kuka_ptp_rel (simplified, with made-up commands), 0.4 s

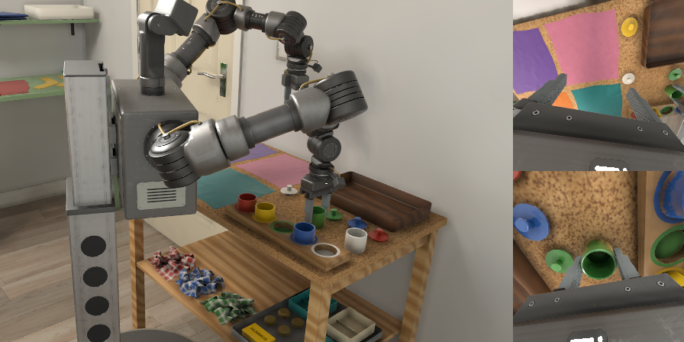R joints 115 13 -122 108 -58 16 -111, 492 -118 34, 0 0 -100, -92 -40 0, 55. L joints 137 22 -130 87 -74 44 146, 554 261 244, 0 0 -100, 0 -100 0, 110. Torso joints 595. Base. Camera -124 -1337 687, 31 88 -36, 95 -31 6

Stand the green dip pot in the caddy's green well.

R: PTP_REL {A1 3.13, A2 0.48, A3 1.62, A4 0.39, A5 -1.44, A6 3.33, A7 0.16}
R: GRIP(51.4)
L: PTP_REL {A1 0.06, A2 0.08, A3 0.05, A4 0.15, A5 0.00, A6 -0.05, A7 0.09}
